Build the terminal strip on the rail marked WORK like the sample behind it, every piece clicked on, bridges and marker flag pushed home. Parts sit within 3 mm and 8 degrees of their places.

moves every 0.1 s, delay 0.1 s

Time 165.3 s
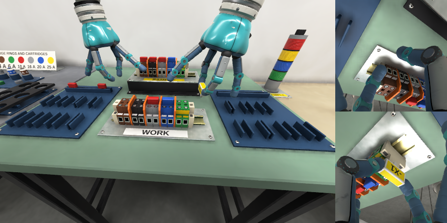C536 R522528315476597501494500400029t500481622i576500621m500523622r424500622e597450286 L463529342515599496526500596022t500518623i596500609m500483623r405500610e397468301 E507536

R494502496 L464509524499504496500
L470509519500504497500
L480509512
L488508506
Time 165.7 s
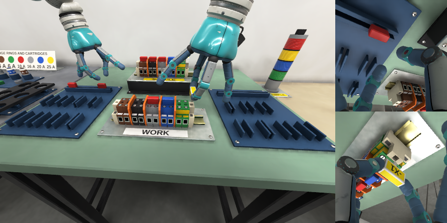C536 R518529313476597501492499400029t500481622i576500621m500523622r424500622e594450287 L447533353522597492533500594022t500518623i596500608m500483623r405500610e393471299 E507536

L496504502500500500500
hold
hold
hold
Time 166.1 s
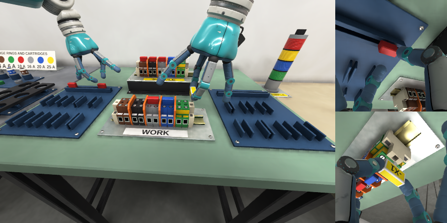C536 R518529313476597501492499400029t500481622i576500621m500523622r424500622e594450287 L444535354523597492533500594022t500518623i596500608m500483623r405500610e393473299 E507536

R500501500 L500503499
R500504500 L500508500
R500505500500499500500 L500510500
R500505500 L500509499t500496500m500504500r499500499
R500506499500500500500 L500507499m500505500
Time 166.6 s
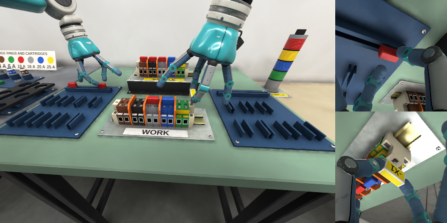C536 R518531313476597501492499400029t500481622i576500621m500523622r424500622e594452287 L445539355523597492533500594022t500518623i596500608m500483623r405500610e394475299 E507536

R500507499 L500504499t500496500
R500508499 L500501499t500495500m500505500
R499508499 Lm500505500
R500503498 Lt500495500m500505500r498500498
